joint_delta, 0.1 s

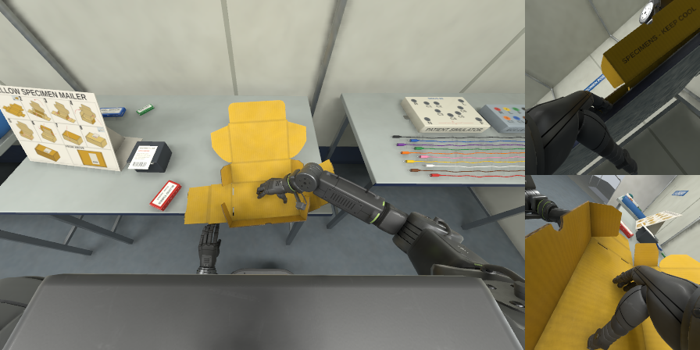R joints 31 35 -61 102 60 -53 -28, 409 -34 792, 1 3 -100, 22 98 3, 81, tips 13 -11 102, 18 89 104, 3 90 105, -11 90 102, -24 87 86. L joints -31 -3 1 71 -7 65 4, 298 171 720, 92 -7 -38, -38 2 -92, 81, tips 12 11 103, 18 -89 104, 3 -90 106, -11 -90 102, -24 -88 86. Torso joints 757. Base. Head 0 57. Camera 119 1 1414, 54 0 -84, 0 -100 0

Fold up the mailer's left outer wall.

R493501499491502511493492t503505501i500499500m500491501r500500500l500501500 L447559458631527383508499t501500500i500500500m500501500 B500500500
